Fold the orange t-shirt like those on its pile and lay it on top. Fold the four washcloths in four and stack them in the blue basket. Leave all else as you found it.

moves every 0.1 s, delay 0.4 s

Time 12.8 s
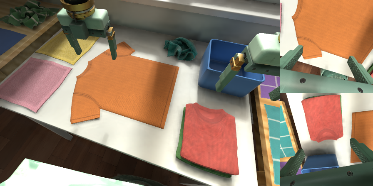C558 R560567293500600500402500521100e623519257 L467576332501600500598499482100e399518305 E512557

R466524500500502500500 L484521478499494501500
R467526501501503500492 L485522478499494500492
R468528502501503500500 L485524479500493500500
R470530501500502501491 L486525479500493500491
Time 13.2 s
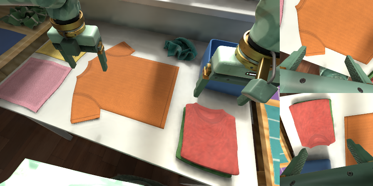C558 R547574293500600500403500524085e616521268 L460582324501600501599499489084e392522300 E512557

R472532501500502501500 L488527480500493501500
R476532502500503500492 L489527482500493501493
R479533502500503500500e480526512 L491527483500493500500
R481533502501502501496 L493528485500493500496
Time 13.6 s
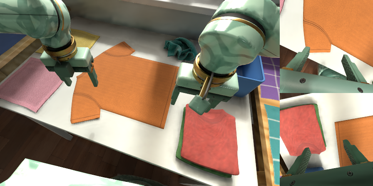C558 R531588294501600500404500528068e602530282 L453594313501600500600499500067e384528294 E512557

R485533502501501501500 L495527487500494500500
R488532503500501500496 L496527489500495500496
R490532503 L496526491500495500500
R493529502 L497524492500495500500
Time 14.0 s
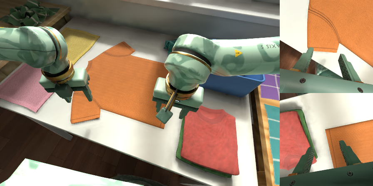C558 R523600295501600500405501531056e595537286 L450604307500600500600500509056e381533291 E512557

R495526502 L498521494500496500500
R496522501 L499518495500497500500
R498513501 L499511497500498500500
R499505500501500501497 L500504498500499500497
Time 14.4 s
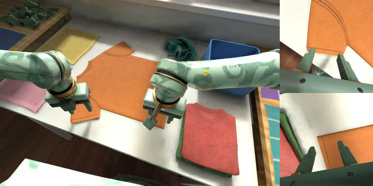C558 R518614296501600499405501532052e588546288 L448616303500600500599500517052e380538290 E512557

L500499499500500500497
hold
L500499500
hold
